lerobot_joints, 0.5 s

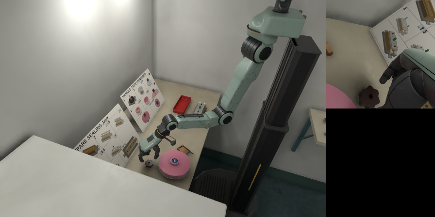R joints -39 10 93 -2 -66 4, 522 367 56, 0 0 -100, 82 58 0, 38, tips 20 17 149, 20 95 150, 8 52 89, -13 48 79. Torso joints 783. Camera 220 1140 1052, 22 -76 -61, -95 -30 3
{"j1.pos": -38.6, "j2.pos": 10.3, "j3.pos": 92.9, "j4.pos": -2.4, "j5.pos": -66.2, "j6.pos": 3.5, "grip.pos": 33, "thumb_x.pos": 19.7, "thumb_y.pos": 17.0, "thumb_z.pos": 148.5, "index_x.pos": 19.9, "index_y.pos": 94.9, "index_z.pos": 149.8, "middle_x.pos": 8.0, "middle_y.pos": 52.5, "middle_z.pos": 89.3, "ring_x.pos": -13.3, "ring_y.pos": 48.4, "ring_z.pos": 79.4, "t1.pos": 782.9}

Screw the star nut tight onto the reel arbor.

{"j1.pos": -39.2, "j2.pos": 10.1, "j3.pos": 87.7, "j4.pos": -3.0, "j5.pos": -60.6, "j6.pos": 4.5, "grip.pos": 33, "thumb_x.pos": 19.7, "thumb_y.pos": 16.6, "thumb_z.pos": 148.5, "index_x.pos": 19.9, "index_y.pos": 95.1, "index_z.pos": 149.8, "middle_x.pos": 8.0, "middle_y.pos": 52.4, "middle_z.pos": 89.1, "ring_x.pos": -13.8, "ring_y.pos": 48.4, "ring_z.pos": 79.7, "t1.pos": 783.0}
